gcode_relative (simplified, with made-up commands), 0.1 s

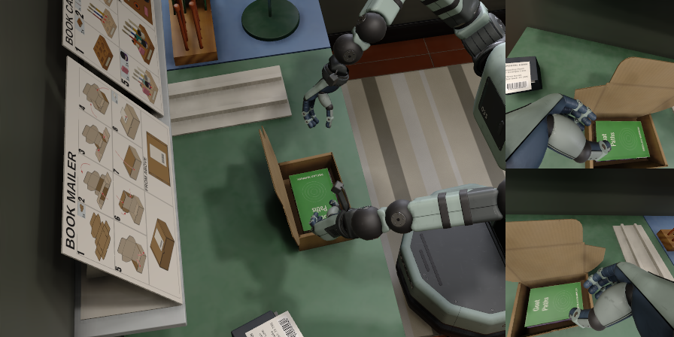R 545 -80 262, 2 64 -77, 72 -54 -43, 35, tips 13 16 104, 17 63 105, 4 64 105, -11 64 102. L 594 144 230, -16 -82 -54, -79 -22 57, 35, tips 13 -15 104, 17 -62 105, 3 -63 105, -11 -63 102. Base. Camera 833 936 1653, -6 -55 -83, -98 21 -7

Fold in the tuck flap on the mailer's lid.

T1 G91 G1 X1.0 Y1.1 Z3.3 A-2.6 B-1.5 C2.4 S15.5
T1 M100 (thumb) -0.6 -3.0 0.6
T2 G91 G1 X6.0 Y4.8 Z0.4 A0.6 B-2.0 C-3.2 S31.9
T2 M100 (thumb) -0.5 3.7 1.0
T2 M100 (index) 1.0 -3.6 0.5
